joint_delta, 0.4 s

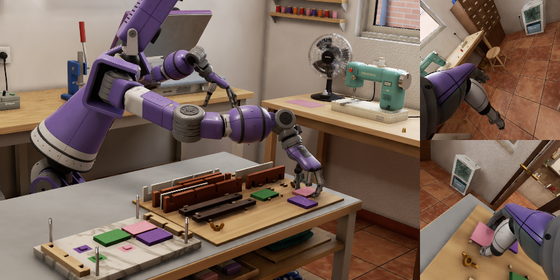R joints 104 44 -67 59 41 -75 64, 682 -428 24, 0 0 -100, 66 -75 1, 50, tips 15 12 125, 24 76 126, 6 77 125, -10 40 66. L joints 58 70 -8 131 63 -89 41, 455 302 121, 0 0 -100, -100 0 0, 96, tips 15 12 123, 21 -106 124, 4 -106 125, -13 -107 122. Torso joints 361. Base. Camera 267 -2145 654, 6 96 -27, 100 -5 4

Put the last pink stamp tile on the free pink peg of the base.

R501501501501503496496483t501517498i499492498m500492499r500500495 L501500499500500499500500 B500500500
